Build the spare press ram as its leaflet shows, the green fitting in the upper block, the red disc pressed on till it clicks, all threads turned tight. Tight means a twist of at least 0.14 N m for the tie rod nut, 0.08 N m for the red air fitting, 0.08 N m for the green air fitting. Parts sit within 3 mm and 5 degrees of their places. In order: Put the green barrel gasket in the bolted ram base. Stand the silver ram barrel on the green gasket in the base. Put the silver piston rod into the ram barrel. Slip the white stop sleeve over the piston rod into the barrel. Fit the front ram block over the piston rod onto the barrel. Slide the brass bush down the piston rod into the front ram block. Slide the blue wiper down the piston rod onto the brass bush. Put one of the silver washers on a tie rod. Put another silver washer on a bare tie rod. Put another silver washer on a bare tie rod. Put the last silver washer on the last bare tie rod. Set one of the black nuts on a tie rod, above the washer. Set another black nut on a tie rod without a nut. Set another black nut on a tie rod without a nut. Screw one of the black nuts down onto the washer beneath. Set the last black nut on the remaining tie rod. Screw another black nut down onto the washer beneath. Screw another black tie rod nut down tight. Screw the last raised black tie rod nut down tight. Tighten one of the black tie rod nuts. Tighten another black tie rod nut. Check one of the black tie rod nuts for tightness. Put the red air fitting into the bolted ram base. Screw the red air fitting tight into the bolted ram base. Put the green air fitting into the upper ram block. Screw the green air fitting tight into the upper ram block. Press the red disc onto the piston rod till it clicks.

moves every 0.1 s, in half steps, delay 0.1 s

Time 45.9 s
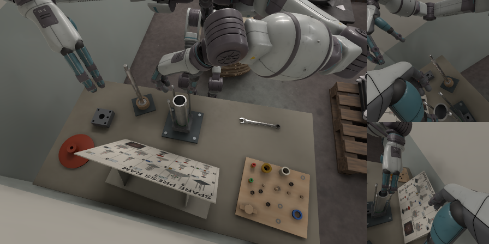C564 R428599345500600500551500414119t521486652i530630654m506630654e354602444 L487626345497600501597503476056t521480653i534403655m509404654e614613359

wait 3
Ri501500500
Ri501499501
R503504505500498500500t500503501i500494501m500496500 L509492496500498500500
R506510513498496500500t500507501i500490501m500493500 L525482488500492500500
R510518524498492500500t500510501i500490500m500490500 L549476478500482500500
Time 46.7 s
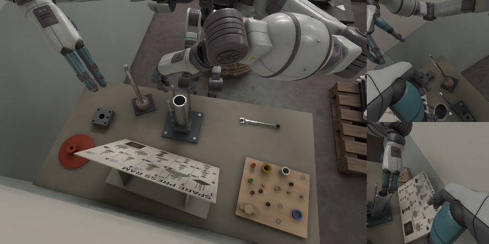C564 R428600346500600500551500414119t521487652i534627655m509629654e353602445 L487625344497600501597503477056t521480653i534403655m509403654e615613359

R514522533498490500500t500510500i500494498m500489500 L573480468500474500500e559490531
R519530542500486500500t500510500i500494499m500489500 L591486460500468498500e578492543
R521536551500482498500t500510500i500493500m500489500e485518536 L599494457500466498500e581496549
R521540555498482498500t500511500i500491500m500490500e484518542 L602500453500464498500e576498550
R522540557498480498500t500511500i500490500m500490500e484520542 L600500453500464498500e574500552
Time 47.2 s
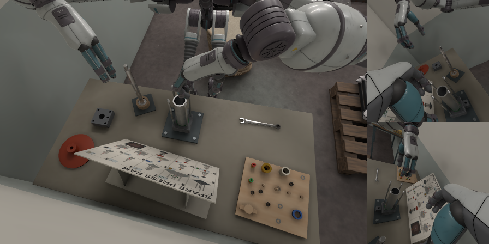C564 R433606355500600499560499420089t522503653i533612655m509612654e350606451 L506621336497600500600503500056t522480653i534403655m509403654e631611367

R523542555498480498500t500511500i500489500m500489500 L600500455500464498500e566500551
R521540553500482498500t500511500i500489500m500489500 L600500453500462498500e564502552
R520536546500484498500t500510500i500489500m500489500 L602502453500462498500e558502551
R517530540500486498500t500509500i500489500m500489500 L602504453500464498500e550502548
R513524531500488498500t500509500i500495500m500495500 L598504455500466498500e545504545
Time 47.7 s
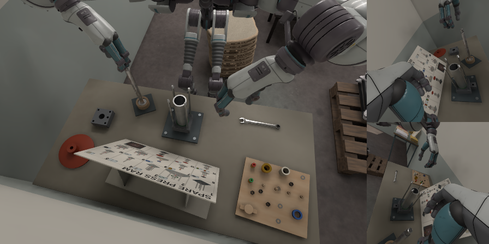C564 R438617369502600497572497431055t522520653i533595655m509595654e347611461 L532622323498600501594501533056t521480653i534403655m509403654e648612381

R508516522t500507500i500495500m500495500 L589502457500468498500e538502539
R506510513502496498500t500502500i500497500 L574500465500474498500e531498532
Rt500499500i500499500m500499500 L553500475498480498500e520498522
R498500500500498500500t500507499i500496499m500496499 L531500485498488498500
Rt500501500i500499500m500499500
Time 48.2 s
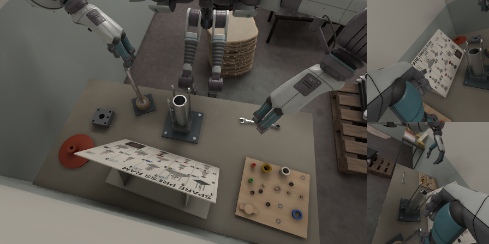C564 R441621374503600497577496436039t522528653i533587655m509587655e346613465 L553622313499600501583500556056t521480653i534403655m509403654e658612390

Rt500504500i500498500m500498500
R500500500t500498500i500501500m500501500
hold
R500510500i500501500
R498526502
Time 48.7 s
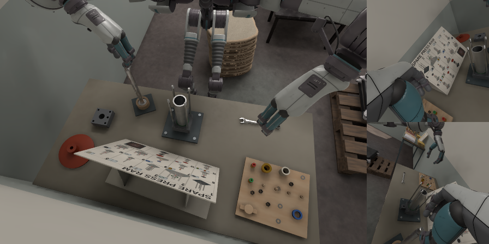C564 R440620374503600497577496436035t522530653i533586654m509586654e346613465 L555622312500600500582500558056t521480653i534403655m509403654e658612391

R496538501502500498500
R496542501
R498538502
R500534500
R498530500
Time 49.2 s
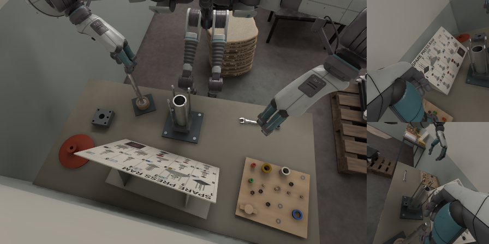C564 R440629374503600498577496436036t522530653i533586654m509586654e345616468 L555622312500600500582500558056t521480653i534403655m509403654e658612391

R498530500
R500530500
R502528500
R500520500
hold
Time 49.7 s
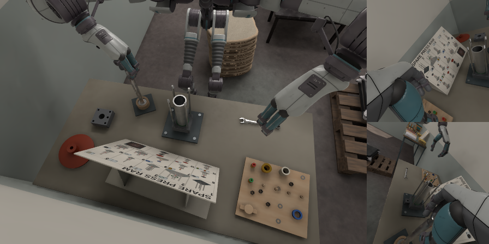C564 R440637374503600498577496436036t522530653i533586654m509586654e345618470 L555622312500600500582500558056t521480653i534403655m509403654e658612391

hold
Ri500501500
Rt500503500i500497500m500497500
Rt500504500i500496500m500496500
Ri500496500m500496500
Rt500503500i500496500m500496500
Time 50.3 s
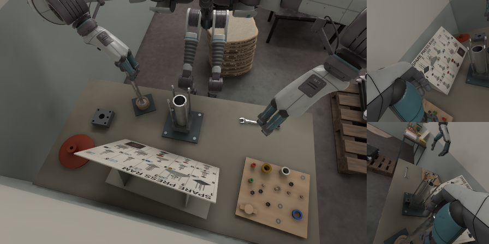C564 R440638374503600498577496436032t522532653i533584654m509584654e345619470 L555622312500600500582500558056t521480653i534403655m509403654e658612391

Rt500503500i500496500m500496500
Rt500503500i500496500m500496500
Rt500503500i500496500m500496500
Rt499503500i500496500m500496500
Rt499503500i500496500m500496500
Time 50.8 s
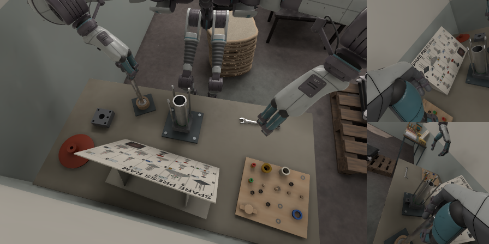C564 R440638374503600498577496436021t522536653i533578654m509578654e345619470 L555622312500600500582500558056t521480653i534403655m509403654e658612391

Rt500504500i500496500m500496500
Rt500504500i500495500m500496500
Rt500504500i500496500m500496500
Rt500505499i500498499m500498499
Rt502517494i498493497m500493496
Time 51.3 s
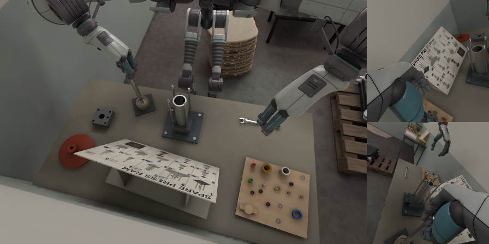C564 R440638374503600498577496436012t521540653i534572655m509572655e345619470 L555622312500600500582500558056t521480653i534403655m509403654e658612391

Rt503528489i497487495m499488493
Rt504529488i497486494m499486493
Rt503529488i498484494m499485493
hold
Rt503528489
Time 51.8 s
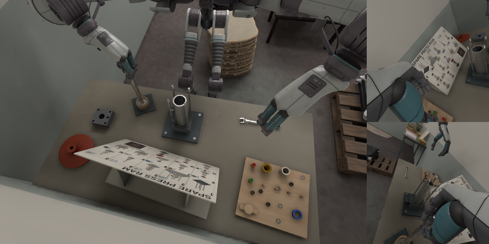C564 R440638374503600498577496436008t522543652i534572654m509572654e345619470 L555622312500600500582500558056t521480653i534403655m509403654e658612391

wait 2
R500488500
R500468500
R502446500e503480484
R506434499e506474477 Le502494500
R518422491e509472459
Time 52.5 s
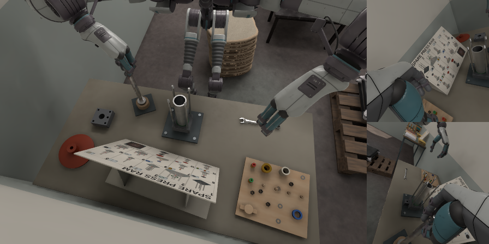C564 R440633374504600498577496436008t522543652i535571654m509572654e345617469 L555622312500600501582500558056t521480653i534403655m509403654e658612391

R532416481500502500500t504527489i496487495e515468440
R543410473e524458423
R550408470e526454421
R552406471500502500500e533450419
R550404470e536444425
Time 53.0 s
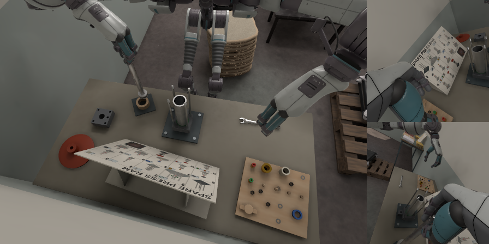C564 R448612369503600498576496435008t522543652i534571654m509572654e349608453 L555622312500600501582500558056t521480653i534403655m509403654e658613391

R550406472500502502500
R550406470500502502500
R552406471500502500500
R552406471e551438440
R552406469500502500500e555436445
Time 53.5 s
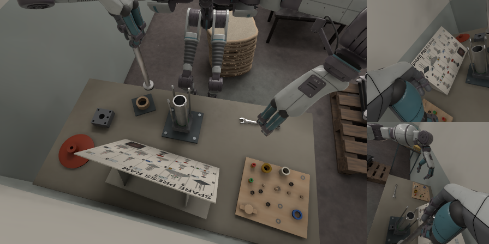C564 R461588361503600499575497434008t522543652i533572654m509572654e360594434 L555622312500600501582500558056t521480653i534403655m509403654e658612391

R557410468e558436448
R566424463498504500500e563442446
R577446455498504500500e565452445
R578478453e558466450
R569510458500502500500
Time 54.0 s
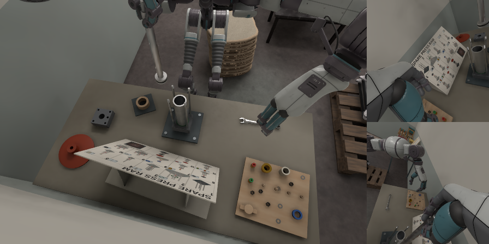C564 R477568351503600499573497432008t522543652i533572654m509572654e376578419 L555622313500600500582500558056t521480653i534403655m509403654e658613391

R543530473
R516538489498502500500
R500528500
hold
R499498504t502527489i497485494m499486493
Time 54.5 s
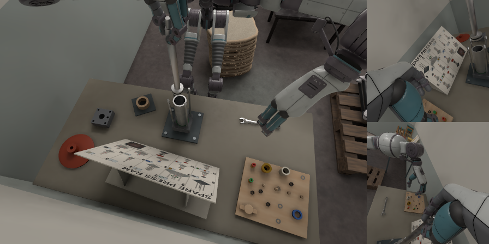C564 R487575345503600499573497431008t522543652i533572654m509572654e381579413 L555622312500600501582500558056t521480653i534403655m509403654e658612391

hold
hold
hold
hold
R498496502
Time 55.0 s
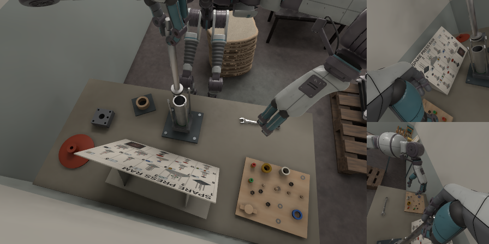C564 R487575345503600499573497431008t522543652i533571654m509572654e381579413 L555622312500600500582500558056t521480653i534403655m509403654e658612391

hold
hold
hold
R500500500
R502506498
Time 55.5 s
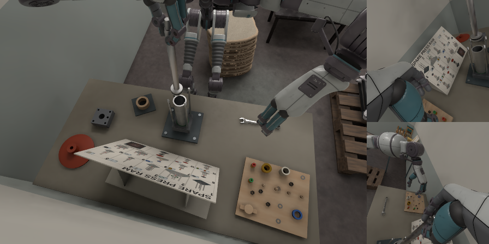C564 R487575345503600499573497431008t522543652i533571654m509572654e381579413 L555622312500600500582500558056t521480653i534403655m509403654e658612391

R504510499
R504512499
R504512499
R503512496
R502516498
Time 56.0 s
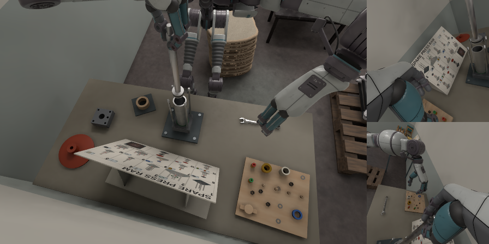C564 R487579344503600499573497431008t522543652i533571654m509572654e380581412 L555622312500600500582500558056t521480653i534403655m509403654e658612391

R500524500
R500528500
R500530500
R502522502
R502510502
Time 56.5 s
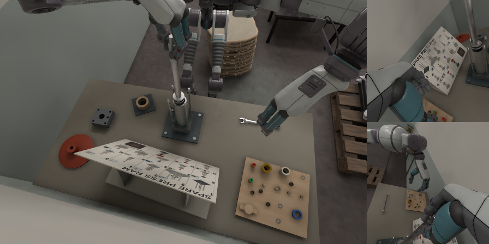C564 R487586344503600499573497431008t522543652i533571654m509572654e379585412 L555622312500600500582500558056t521480653i534403655m509403654e658612391

R500500502
R500500500
R500500500
R500500500
R500500502
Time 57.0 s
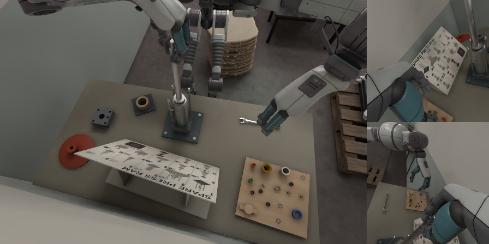C564 R488588344503600499573497431008t522543652i533571654m509572654e378586412 L555622312500600500582500558056t521480653i534403655m509403654e658612391

R500500502
hold
hold
R500498502
R500508502
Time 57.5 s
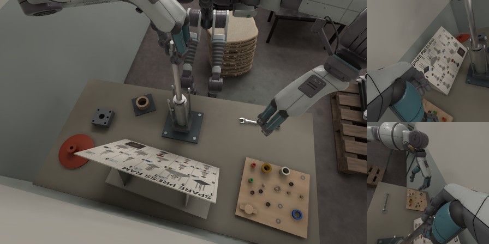C564 R488589344503600499573497431008t522543652i533571654m509572654e378587412 L555622312500600500582500558056t521480653i534403655m509403654e658612391

R500520500
R500538500
R500552500
R500562500e480530509
R500566500e482528509
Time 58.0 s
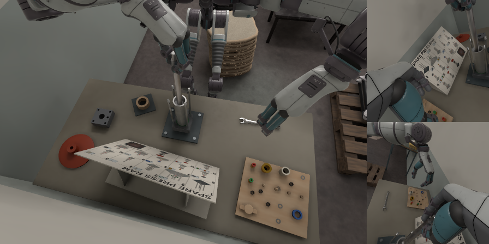C564 R488599344503600499573497431008t522543652i533571654m509572654e376591412 L555622312500600500582500558056t521480653i534403655m509403654e658612391

R500566502e485532505
R500568502t502526490e482534507
R500566500e484530507
R500562500
R500550502
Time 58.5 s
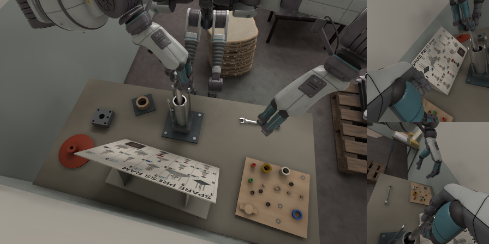C564 R487618344503600499573497431008t522543652i533571654m509572654e371599414 L555622312500600500582500558056t521480653i534403655m509403654e658612391

R502536502
R500524502
R500518502
R500508500
hold
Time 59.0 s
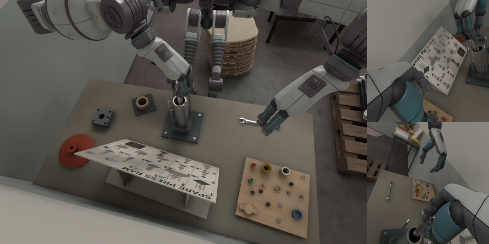C564 R488626344503600498573497431008t522543652i533571654m509572654e370605415 L555622312500600500582500558056t521480653i534403655m509403654e658613391

hold
hold
R500496500
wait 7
R500500500t501519494i498490496m499490495
Rt500505499i500497499m500497499
Rt500499500i500501500m500501500
hold
R500500500i499501500m500501500
Rt500500499i500501500m500501500
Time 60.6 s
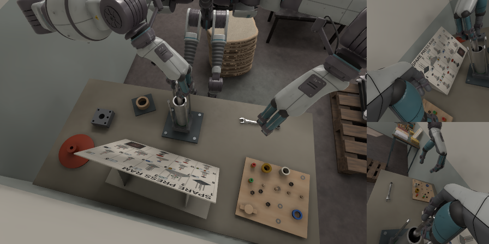C564 R488626344503600499573497431012t522541653i534573655m509573654e370605415 L555622312500600500582500558056t521480653i534403655m509403654e658613391

Rt500498500i500503500m500504500
Rt500493500i500508500m500509500
Rt500491500i500509500m500509500
Rt500492500i500505500m500505500
Rt500496500
Rt500501501
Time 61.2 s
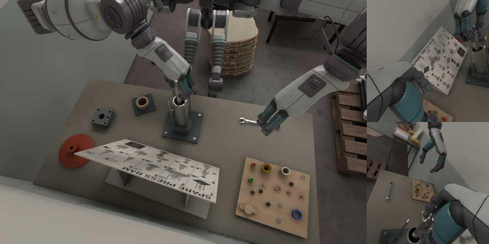C564 R488626344503600499573497431030t521532653i534582655m509583654e370605415 L555622312500600500582500558056t521480653i534403655m509403654e658613391

Rt500503501
hold
hold
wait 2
R500498500 L502502498
R500482500 L509518494500498500500t500496500i500504500m500504500
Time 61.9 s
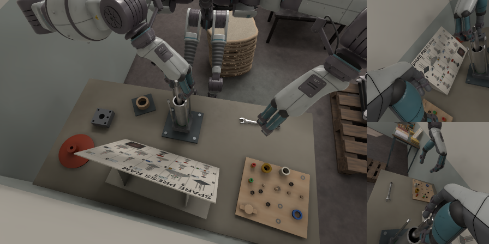C564 R487626344503600499573497431028t522534654i534582655m509583654e370605415 L555622312500600500582500558056t521480653i534403655m509403654e658613391

R500462500 L519536485500494500500t500495500i500505500m500505500
R502438500 L531560475500492502500i500505500m500505500
R500422502e513458498 L538576468500490502500i500501500m500501500
R482416507500504500500 L545588463500488502500t500491499i500504500m500504499
R459424513500506500500 L547592464498488502500t500499500i500501500m500501500
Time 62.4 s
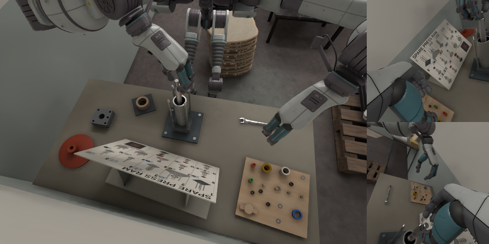C564 R487615344503600499573497431028t522534654i534582655m509583654e372600414 L561634308499600501578500562047t522475653i534409655m509409654e661617394

R428452517502510500500 L547594464498488502500t500495499i500504499m500503499e523530529
R409480522502512502500e457506557 L546594462498488502500t500503501i500499500m500499501e518522524
R398506524502512502500e446516574 L546594462498488502500
R398518526500512502500e445520581 L544590461496488501500
R398530526502514502500e449532578 L545590465498488500500
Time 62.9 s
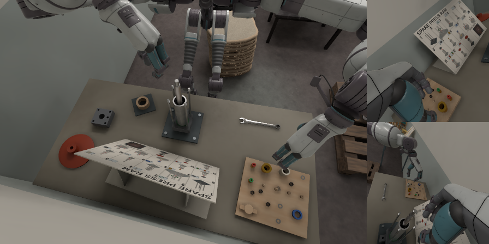C564 R469604349503600498566497425028t522534654i534582655m509583654e363598426 L572658298497600500571502570043t522473653i534410654m509410655e666624400

R400528525502514500500e453532581 L540580469498488500500
R400528525502514500500e459530580 L531562475498492500500
R398528526502514502500e463530581 L521542484498494500500
R398528526502514502500e467528583 L510520492
R398528526502514502500e471528582
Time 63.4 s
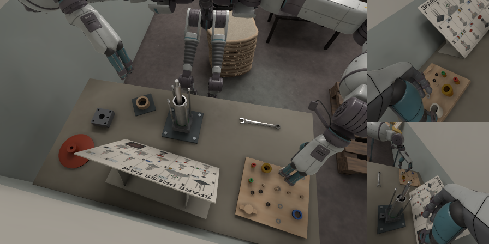C564 R443612356502600499557498418028t522534654i534582655m509583654e351606448 L582676290497600498565503576044t521474654i534410654m509410655e667629402

R398528526502512502500e475526583
R400528525502512502500e479524580
R406526524502512500500e485522572
R417524522502512500500e488520565
R436518517502510502500
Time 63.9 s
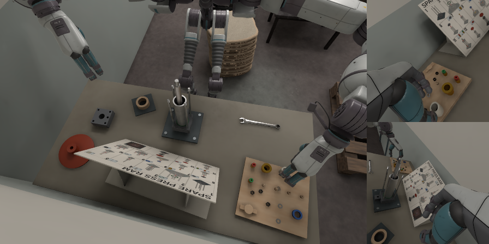C564 R417619363501600500547499412028t522534654i534582655m509583654e345613470 L582677290497600498564503576044t521474654i534410654m509410655e667629402

R455512510502506502500
R477506504
hold
hold
hold
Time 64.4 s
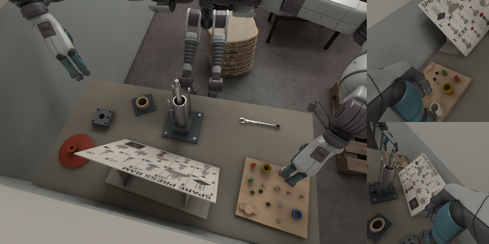C564 R406622365501600501542500409028t522534654i534582655m509583654e344616478 L582677290497600498564503576044t521474654i534410654m509410655e667629402

hold
hold
hold
R502500498
hold
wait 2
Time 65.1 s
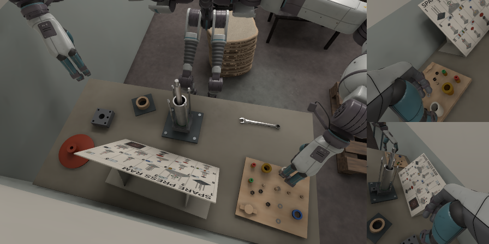C564 R407622365500600501543500410028t522534654i534582655m509583654e344615477 L582677290497600498564503576044t521474654i534410654m509410655e667629402

L500514500
L500526500
R500500500 L502532500
L502528500
L500528502
L500526502
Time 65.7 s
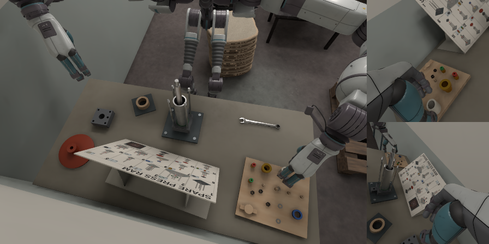C564 R407622365500600501543500409028t522534654i534582655m509583654e344616477 L582683290497600498564503576044t521474654i534410654m509410655e667631402

L500522500
L500520498
L500514500
hold
L500500500
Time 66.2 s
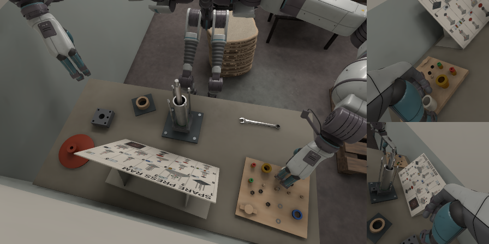C564 R407622365500600501543500409028t522534654i534582655m509583654e344616477 L582688290497600498564503576044t521474654i534410654m509410655e667632402

Lt500497500i500501500m500502500
Lt500493500i500505500m500506500
Lt500490500i500508500m500509500
Lt500493500i500510500m500510500
Lt500495500i500505500m500506500
